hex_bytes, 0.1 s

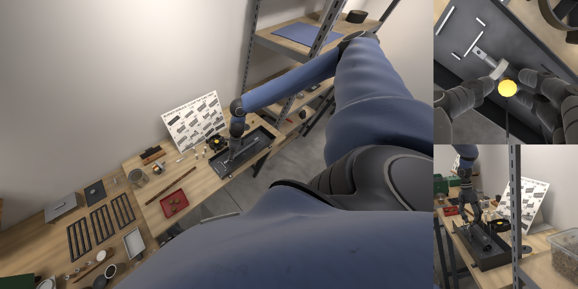R 101 798 484, 0 100 1, 27 -1 96, 30, tips 0 -27 177, 15 26 178, -15 26 178. Base. Head -24 55. Camera 1725, 0 82 57, 100 0 0

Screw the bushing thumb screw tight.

800800800800800800DD88008138008007ED8008007ED800800800800800800
